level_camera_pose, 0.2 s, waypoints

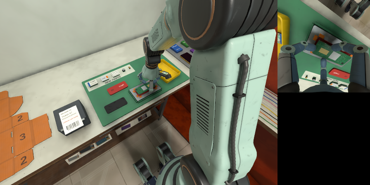R 60 548 450, 0 100 0, -84 1 -54, 45, tips 0 -31 133, 27 15 133, -26 15 133. Base. Camera 1384, 0 81 59, 100 0 0
R515637362500600500416501446045t500500500i500500500m500500500 B500500500

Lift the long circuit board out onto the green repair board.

R503634355500600500416500445031t500503498i496498498m504499498
